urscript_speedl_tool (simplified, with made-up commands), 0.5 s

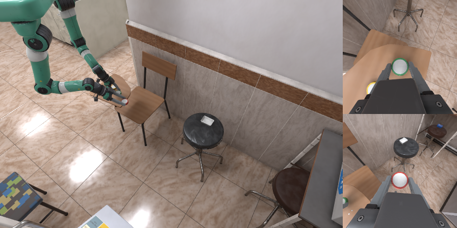R -336 986 887, 68 72 9, 14 -1 -99, 49. L -453 1155 1137, 41 91 -5, -11 -1 -99, 49. Base. Camera 1880, -1 79 62, 100 2 0

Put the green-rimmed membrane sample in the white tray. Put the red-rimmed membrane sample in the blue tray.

right: speedl(in_tool([0.000, 0.000, 0.000, 0.00, 0.00, 0.00]), a=5)
right: rq_move(105)
left: speedl(in_tool([0.042, 0.001, -0.076, 0.00, 0.31, -0.03]), a=5)
left: rq_move(105)
set_base([0.000, 0.000, 0.000])
